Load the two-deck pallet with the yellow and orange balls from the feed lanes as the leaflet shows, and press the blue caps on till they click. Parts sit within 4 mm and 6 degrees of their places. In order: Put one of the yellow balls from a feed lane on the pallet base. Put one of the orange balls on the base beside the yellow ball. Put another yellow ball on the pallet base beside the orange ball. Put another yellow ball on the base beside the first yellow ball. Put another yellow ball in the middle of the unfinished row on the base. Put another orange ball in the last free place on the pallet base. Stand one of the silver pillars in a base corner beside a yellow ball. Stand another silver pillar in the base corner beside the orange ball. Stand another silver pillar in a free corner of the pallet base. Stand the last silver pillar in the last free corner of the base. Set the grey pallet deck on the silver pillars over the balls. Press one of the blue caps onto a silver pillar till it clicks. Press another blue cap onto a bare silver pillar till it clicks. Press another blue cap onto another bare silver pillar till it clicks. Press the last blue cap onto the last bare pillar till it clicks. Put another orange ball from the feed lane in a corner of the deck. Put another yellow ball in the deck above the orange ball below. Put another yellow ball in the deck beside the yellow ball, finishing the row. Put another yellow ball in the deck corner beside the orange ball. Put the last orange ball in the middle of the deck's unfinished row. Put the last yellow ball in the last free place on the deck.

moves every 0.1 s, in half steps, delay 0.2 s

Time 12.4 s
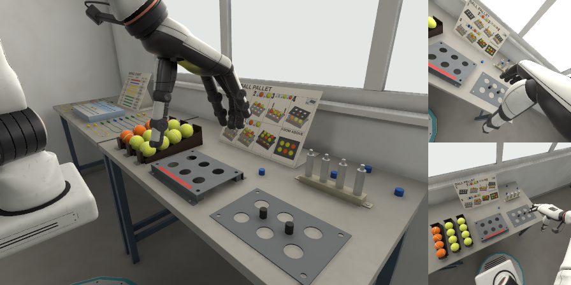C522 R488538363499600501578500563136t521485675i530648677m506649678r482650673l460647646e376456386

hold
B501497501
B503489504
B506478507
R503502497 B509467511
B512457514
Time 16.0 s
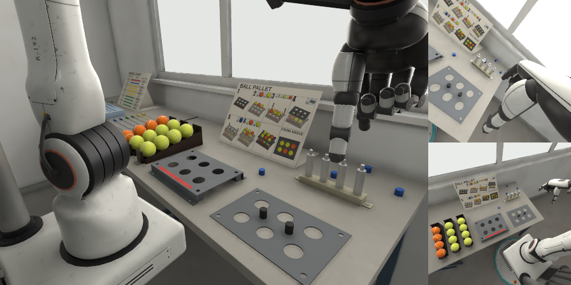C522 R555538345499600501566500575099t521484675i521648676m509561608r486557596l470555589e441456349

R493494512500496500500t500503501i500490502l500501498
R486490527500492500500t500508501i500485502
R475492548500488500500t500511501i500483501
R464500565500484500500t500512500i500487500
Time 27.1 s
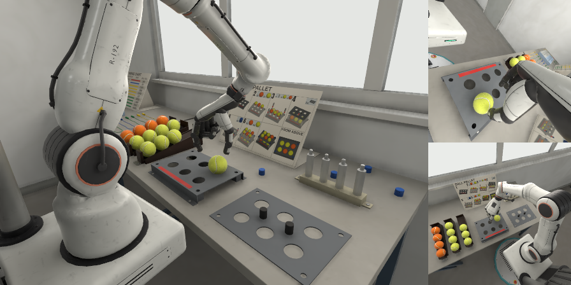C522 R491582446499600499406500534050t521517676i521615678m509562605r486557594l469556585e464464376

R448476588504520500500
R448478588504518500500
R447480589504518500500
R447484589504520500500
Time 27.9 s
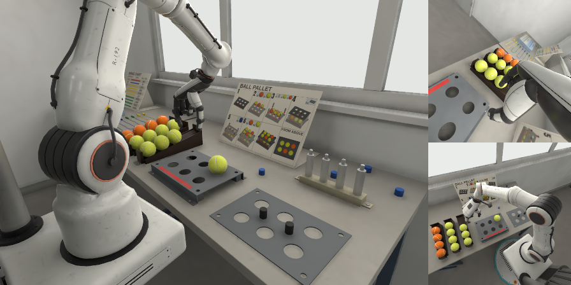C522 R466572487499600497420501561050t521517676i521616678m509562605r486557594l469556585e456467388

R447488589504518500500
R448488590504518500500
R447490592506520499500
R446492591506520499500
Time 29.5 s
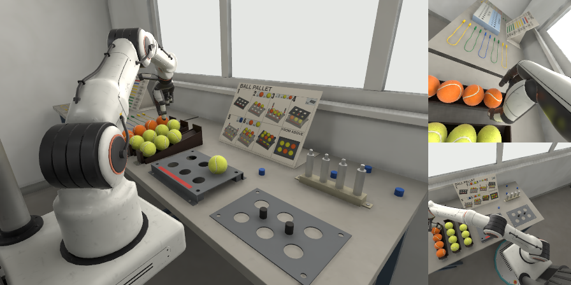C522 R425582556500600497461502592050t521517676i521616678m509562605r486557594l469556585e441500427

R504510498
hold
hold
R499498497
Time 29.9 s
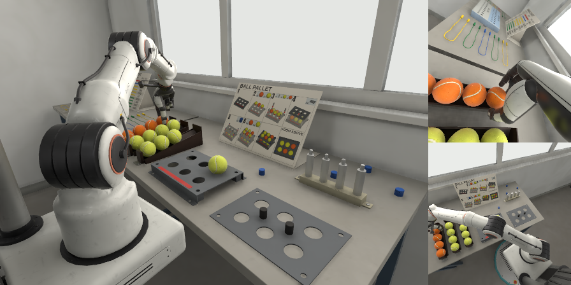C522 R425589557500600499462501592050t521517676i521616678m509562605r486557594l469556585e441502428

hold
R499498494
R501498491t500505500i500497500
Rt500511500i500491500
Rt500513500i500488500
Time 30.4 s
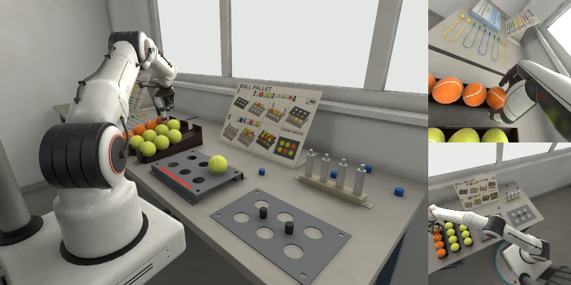C522 R425589557500600499462501592050t521517676i521616678m509562605r486557594l469556585e441502428

R499496497t501500500i500499500
Rt500502500i500499500m500500498r500500498l501500498
Rt500506499i501495499m500499495r500500496l501501496
R501494498t500508499i501493499r500500496
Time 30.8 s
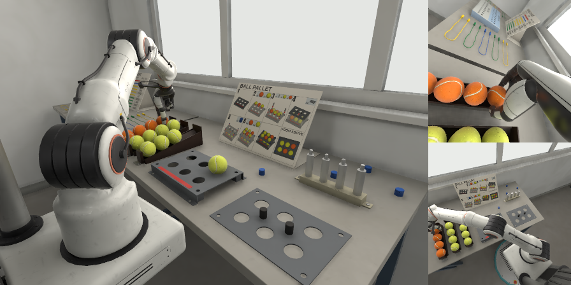C522 R425589556500600499462501592040t522524677i521609678m509562605r486557594l469556585e441501427

R502482497t501511499i501490499m500500495r500500496l501501496
R501466494500498500500i501490499m500500495r500500496l501501497
R505448484500494500500m500500496r500501496l500501497
R512438472500490500500i501490499m500500496r500501496l500500497
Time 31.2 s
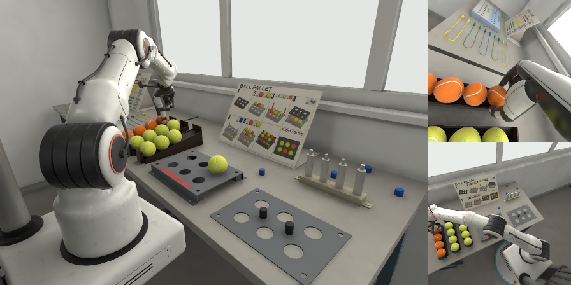C522 R425587556500600499462501592036t522527676i522607678m509561599r486557588l470557580e441500427

R526438450500486500500m500500496r500501496l500501497
R539446430500482500500m500500496r500501496l500501497
R547462414499478502500m500501497r499501497l500501497
R548478407497476501500
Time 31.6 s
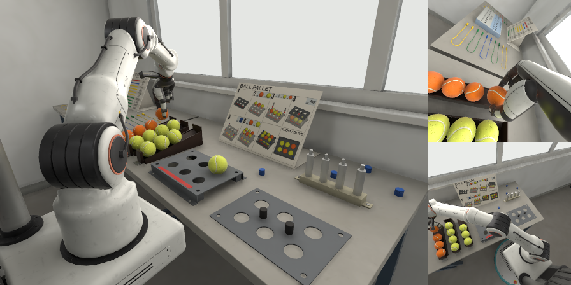C522 R429575549501600500454500589035t522527677i522606678m509561593r486558583l470558575e444488418

R551490407497476501500t500511499i500491499m500502498r499502498l500501498
R552496405496476502500
R552502405494476501500
R550508404496476500500
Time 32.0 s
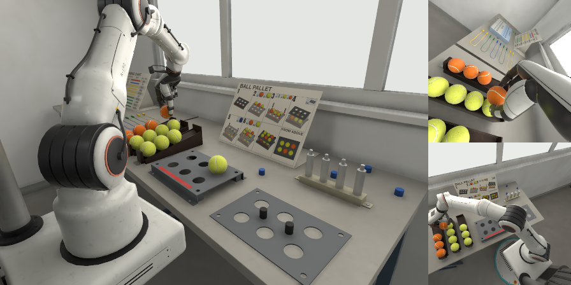C522 R440570530500600502439499579034t522529677i521605678m509563590r486560580l469559573e449476406

R549510406496476500500t501509499i501490499m500501499r500501499
R550512404494476501500
R551514407494476501500
R551516407496476500500
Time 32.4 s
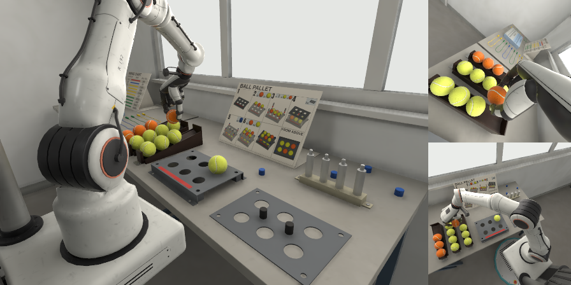C522 R451572510500600501426499567033t522530677i521605678m509564589r486561579l469560572e453470396

R549518406496476500500
R550520404496476500500
R550520409494476501500
R550520409494476501500
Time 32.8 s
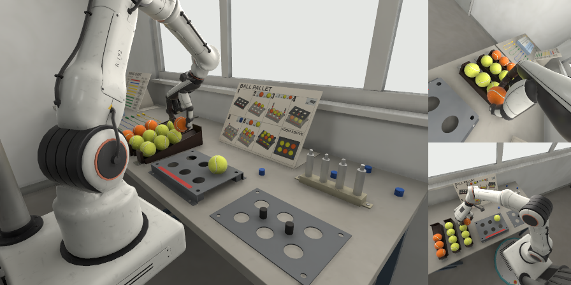C522 R461575492500600501416499555033t522530677i521604678m509564589r486561579l469560572e456468391

R549524410496476500500
R549524410496478500500
R545526417496478500500
R540528424496480500500t500507499i501493499
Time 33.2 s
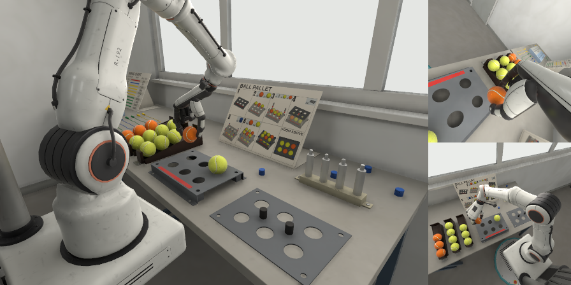C522 R473580471500600502407499537032t522530677i521603678m509564589r486561579l469560572e460466384

R533530436496484500500i501494499
R528530447496486500500t500506499
R518532464496490500500
R511534479496494500500
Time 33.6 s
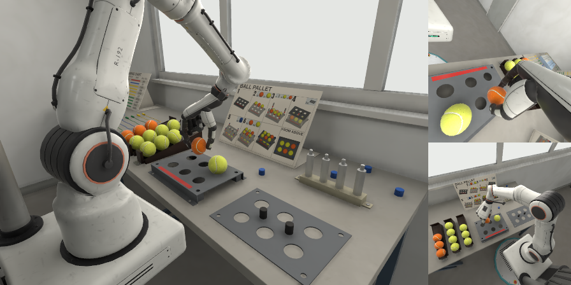C522 R481586456499600501403499524032t522530677i521603678m509564589r486561579l469560572e464466383

R504528490t501508499i501493499
R502520497t500506499i500494499
Rt500502500i500498500
Rt500499500i500501500
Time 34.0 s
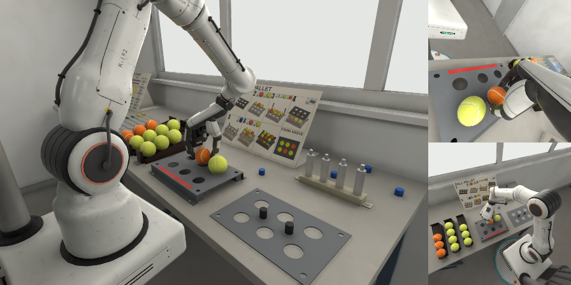C522 R484593452499600499402499520032t522530677i522603678m509564589r486561579l469560572e467468385

R499498497t500499500i500501500
Rt500498500i500502500
Rt500498500i500502500
Rt500493500i500506500m500499503r500499502l500499502
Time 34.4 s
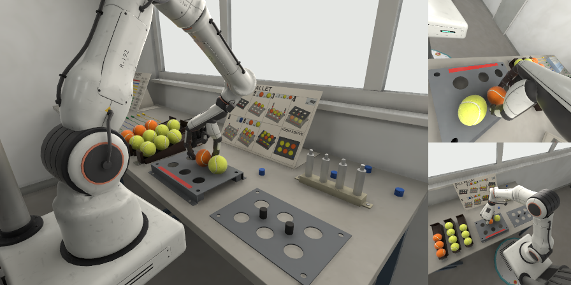C522 R484594452499600499402500520035t522529677i521605678m509564589r486561579l469560572e467468385

Rm500499508
Ri500503500m500499508r500497508l501497507
Rm500500509r500498506l502496506
Rm500499508l501498507
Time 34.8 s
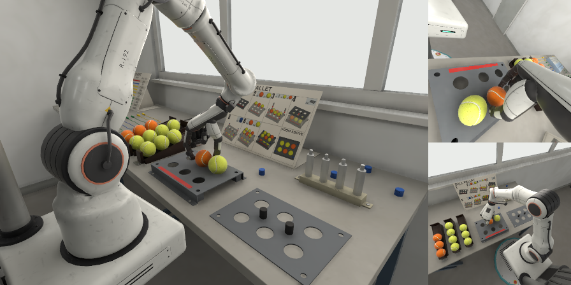C522 R484594452499600499402500520044t522522677i521611678m509563595r486560582l468559574e467468385

Rm500499506r500500503l501499505
Rm500499504l500501504
Rr500500503l501500503
Rr500500503
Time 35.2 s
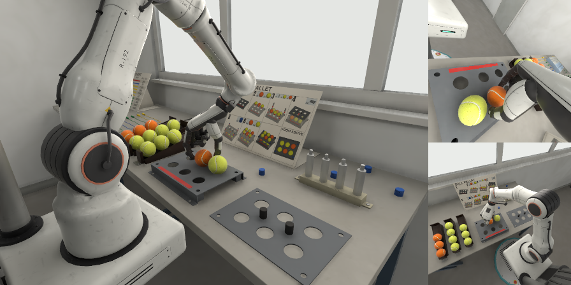C522 R484594452499600499402500520044t522521677i521611678m509562604r486558589l470555583e467468385

R499496497t500501500r500500503
R498484499r500500503
R497470501t499498500i500502500
R491454511i500503500
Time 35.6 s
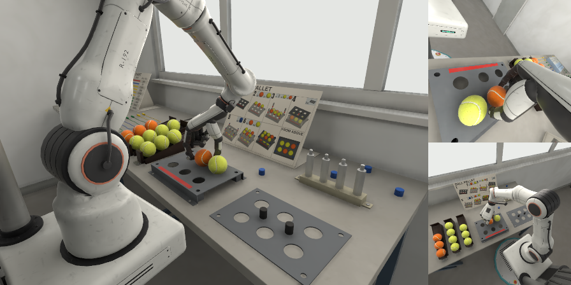C522 R484593452499600499402500520043t522522677i521611678m509562605r486558592l470555585e466468385

R481444526500502500500t500498500i500502500
R468444548500504500500
R455452564500506500500
R448462576500506500500
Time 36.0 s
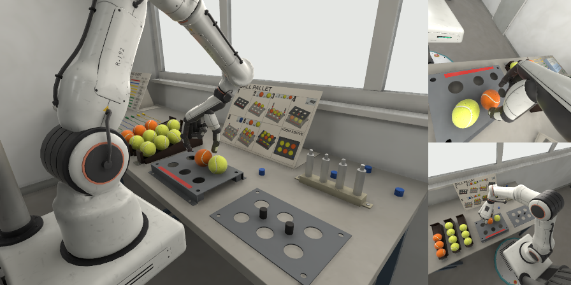C522 R481583456500600499402500521046t521520677i521613678m509562605r486558594l470555585e462466383

R445472581500506500500
R443480585502506501500
R443486585503506502500
R446492584504506500500
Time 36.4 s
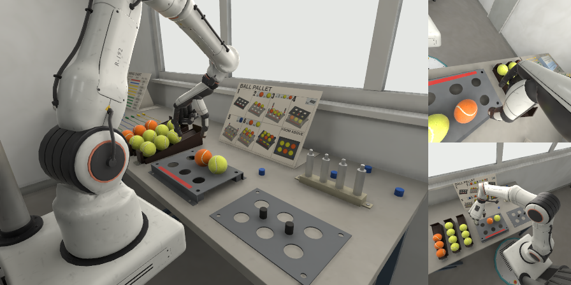C522 R469576473500600498403501525046t521520677i521613678m509562605r486558594l470555585e459468390

R446498584504506500500
R446510579504506500500
R450524573504506500500
R462538557504506500500
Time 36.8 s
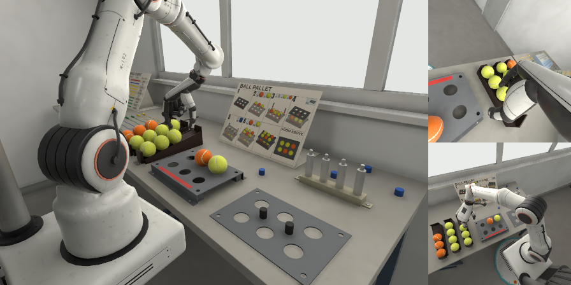C522 R457575492500600498404501529046t522520677i521613678m509562605r486558594l470555585e457473400

R475548541
R487548520
R495544508504502500500
R499534502
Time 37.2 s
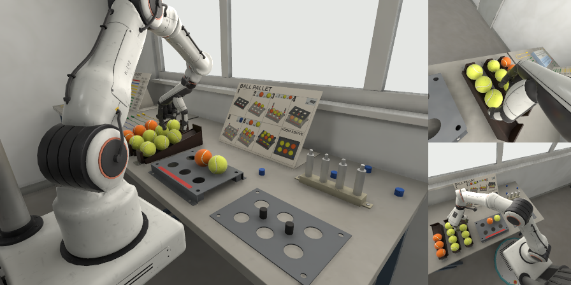C522 R449584504500600498405501532046t522520677i521613678m509562605r486558594l470555585e456480408

R499522497
R500510496
hold
hold
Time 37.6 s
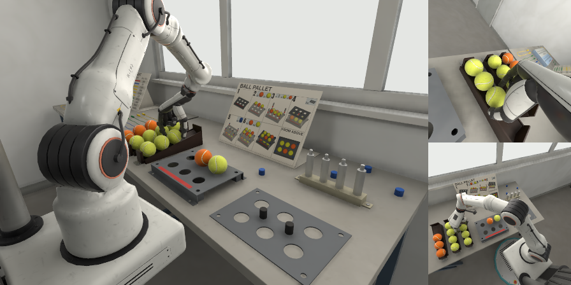C522 R448590505500600499406500533046t522520677i521613678m509562605r486558594l470555585e456481409

hold
hold
Rt500504500i500497500
Rt500510500i500492500
Rt500502500i500499500
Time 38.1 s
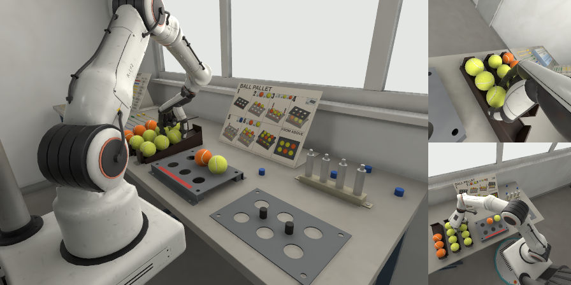C522 R448591504500600499406500533046t522520677i521613678m509562605r486558594l470555585e456481409

Rt500504499i500498500m500500498r500500498l500500498
Rt500506499i501494499m500499495r500500496l501500496
Rt500509499i501492499r500500496
R501494498m500500495r500500496l501501496
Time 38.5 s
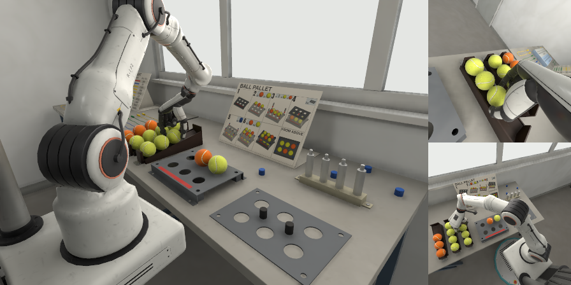C522 R448591504500600499406500533039t521525677i521609678m509561603r486558592l470555583e456481409

R501484498t501511499i501490499m500500495r500500496l501501496
R504472493m500500496r500500496
R514466473500498500500t501510499i501490499m500500496r500501496l500501497
R526470450500494500500m500500496r500501496l500501497
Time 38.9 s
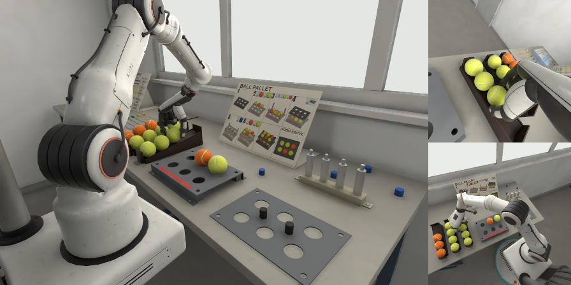C522 R449589504500600500406500533036t521527677i522607678m509561597r486557587l471556578e456481409

R539476430500492500500m500500496r499501496l500501497
R546486418497492501500m500501496r499501497l500501497
R551494414497492501500t501511498i501490499r499501497
R549498413497492501500m500502498r500502498l500501498
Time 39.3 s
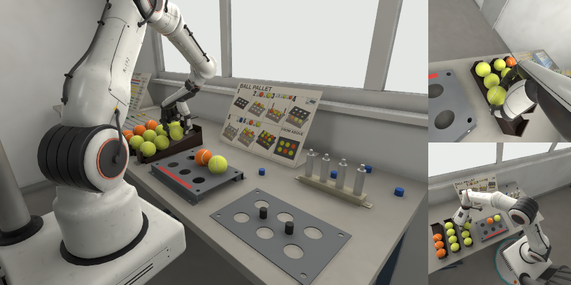C522 R457583491500600500404500528034t522529677i522605678m509561591r486558582l470558574e458473399

R545504420497492501500
R540512428496492500500
R534522441496494500500
R526528455496494500500
